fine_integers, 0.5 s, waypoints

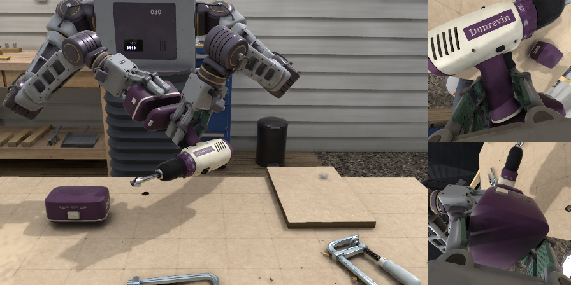R 572 79 1069, 29 80 -53, -34 -43 -83, 79. L 623 154 1007, -11 -41 -91, 68 -70 23, 45. Camera 1510 198 1324, -93 3 -36, 3 100 2
57190,7944,106927,-20608,5521,-969,7928,62319,15438,100731,25827,9876,-3580,4540

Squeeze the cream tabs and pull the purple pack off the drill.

55443,5843,109121,-20631,5444,-930,7004,62416,15705,100926,25784,10052,-3611,3675
